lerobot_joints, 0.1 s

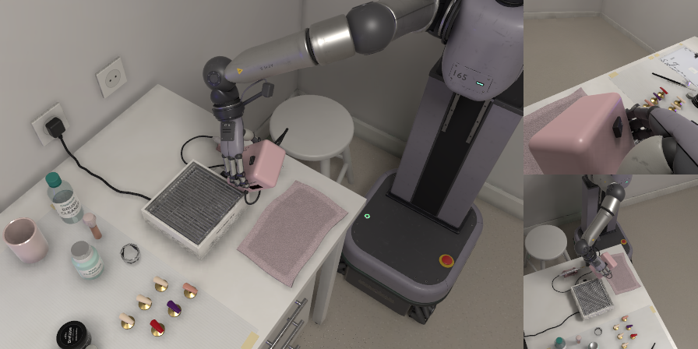R joints 114 -4 -54 80 -94 82 102, 518 -290 161, -32 33 -89, 92 31 -22, 81, tips 12 -3 104, 18 97 97, 2 94 104, -11 94 100. Torso joints 728. Camera 1057 131 1029, -48 -36 -80, -59 81 -1
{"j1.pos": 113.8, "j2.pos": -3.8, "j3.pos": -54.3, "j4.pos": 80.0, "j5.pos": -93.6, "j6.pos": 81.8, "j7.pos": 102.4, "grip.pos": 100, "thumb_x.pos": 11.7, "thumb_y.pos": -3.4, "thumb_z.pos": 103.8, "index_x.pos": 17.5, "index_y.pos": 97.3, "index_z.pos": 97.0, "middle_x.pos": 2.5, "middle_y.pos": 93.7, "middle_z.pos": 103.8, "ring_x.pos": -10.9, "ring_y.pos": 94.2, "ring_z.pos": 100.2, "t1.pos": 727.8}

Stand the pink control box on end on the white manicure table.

{"j1.pos": 114.2, "j2.pos": -3.1, "j3.pos": -50.6, "j4.pos": 82.7, "j5.pos": -90.8, "j6.pos": 80.1, "j7.pos": 99.4, "grip.pos": 88, "thumb_x.pos": 10.8, "thumb_y.pos": 30.6, "thumb_z.pos": 101.8, "index_x.pos": 17.9, "index_y.pos": 83.2, "index_z.pos": 102.0, "middle_x.pos": 4.0, "middle_y.pos": 70.5, "middle_z.pos": 105.3, "ring_x.pos": -9.6, "ring_y.pos": 79.3, "ring_z.pos": 104.1, "t1.pos": 728.7}
